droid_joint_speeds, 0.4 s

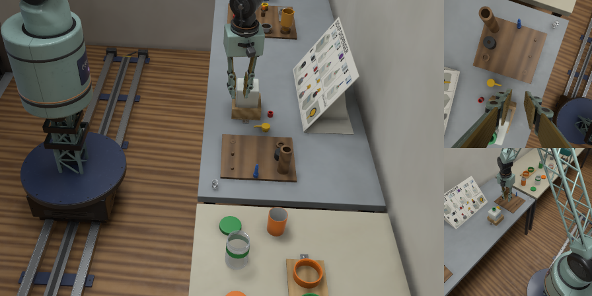R joints 20 42 104 1 35 59, 755 -257 940, 0 1 -100, -98 -17 0, 32. Torso joints 155. Camera 703 -1637 1946, 0 73 -68, 100 4 4

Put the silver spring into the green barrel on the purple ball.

[0.27, 0.12, -0.07, 0.00, -0.06, -0.27, 0.82, 0.000]
